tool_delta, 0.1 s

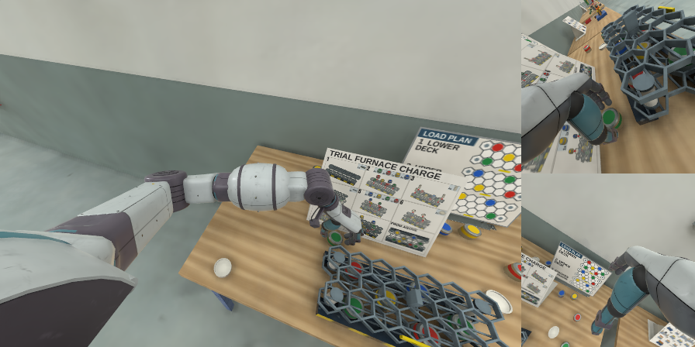R 769 55 179, 0 100 0, 34 0 94, 119, tips 21 -14 152, 30 130 154, 6 130 155. L 271 626 293, 0 100 0, -98 0 21, 56, tips 21 -21 153, 33 -97 154, 9 -97 154. Base. Head 20 46. Camera 675, 0 72 69, 100 0 0

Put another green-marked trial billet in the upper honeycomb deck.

R500500500500500500500t500500500 L500501511500500500493t500497500i500504500m500505500
